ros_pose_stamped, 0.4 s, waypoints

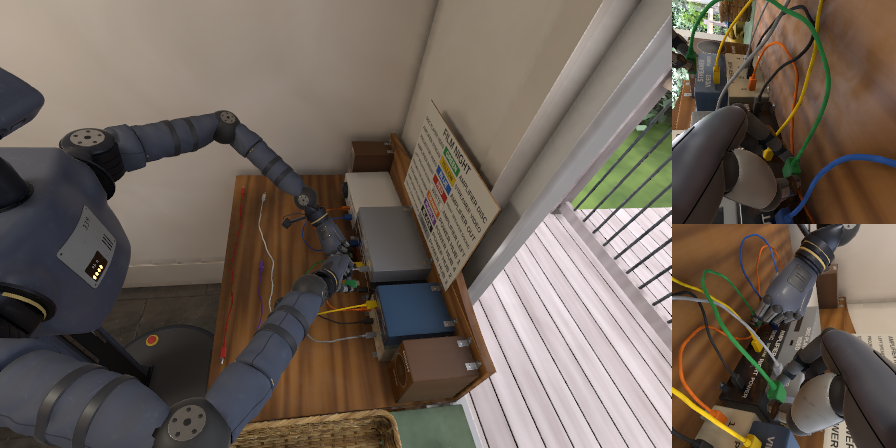R 651 9 140, 65 4 -76, -2 100 4, 7, tips 14 30 124, 15 61 126, 7 45 64, -10 43 57, -22 41 52. L 672 177 31, 64 2 -77, -5 100 -2, 7, tips 14 -31 125, 17 -60 127, 7 -45 62, -10 -42 56, -22 -42 51. Base. Camera 501 -439 870, 14 66 -74, 99 -12 9
right_pose: {position: {x: 0.6511, y: 0.0086, z: 0.1399}, orientation: {x: -0.004, y: 0.939, z: 0.021, w: 0.344}}
right_gripper: {position: 0.0075}
right_thumb: {thumb_x: 0.0136, thumb_y: 0.0304, thumb_z: 0.1244}
right_index: {index_x: 0.0154, index_y: 0.0608, index_z: 0.1258}
right_middle: {middle_x: 0.0069, middle_y: 0.0450, middle_z: 0.0635}
right_ring: {ring_x: -0.0100, ring_y: 0.0429, ring_z: 0.0567}
right_little: {little_x: -0.0216, little_y: 0.0412, little_z: 0.0515}
left_pose: {position: {x: 0.6722, y: 0.1769, z: 0.0309}, orientation: {x: -0.028, y: 0.941, z: 0.000, w: 0.338}}
left_gripper: {position: 0.0067}
left_thumb: {thumb_x: 0.0139, thumb_y: -0.0308, thumb_z: 0.1245}
left_index: {index_x: 0.0165, index_y: -0.0601, index_z: 0.1265}
left_middle: {middle_x: 0.0067, middle_y: -0.0449, middle_z: 0.0623}
left_ring: {ring_x: -0.0098, ring_y: -0.0423, ring_z: 0.0562}
left_little: {little_x: -0.0220, little_y: -0.0417, little_z: 0.0511}
base: {forward: 0.0000, left: 0.0000, turn_left: 0.000}

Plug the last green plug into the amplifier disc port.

right_pose: {position: {x: 0.6512, y: 0.0085, z: 0.1391}, orientation: {x: -0.004, y: 0.939, z: 0.021, w: 0.344}}
right_gripper: {position: 0.0000}
right_thumb: {thumb_x: 0.0148, thumb_y: 0.0386, thumb_z: 0.1223}
right_index: {index_x: 0.0167, index_y: 0.0512, index_z: 0.1229}
right_middle: {middle_x: 0.0068, middle_y: 0.0451, middle_z: 0.0637}
right_ring: {ring_x: -0.0100, ring_y: 0.0429, ring_z: 0.0565}
right_little: {little_x: -0.0211, little_y: 0.0412, little_z: 0.0517}
left_pose: {position: {x: 0.6831, y: 0.1743, z: 0.0396}, orientation: {x: 0.009, y: 0.940, z: -0.004, w: 0.342}}
left_gripper: {position: 0.0000}
left_thumb: {thumb_x: 0.0162, thumb_y: -0.0452, thumb_z: 0.1204}
left_index: {index_x: 0.0185, index_y: -0.0437, index_z: 0.1211}
left_middle: {middle_x: 0.0067, middle_y: -0.0450, middle_z: 0.0621}
left_ring: {ring_x: -0.0098, ring_y: -0.0428, ring_z: 0.0555}
left_little: {little_x: -0.0217, little_y: -0.0417, little_z: 0.0511}
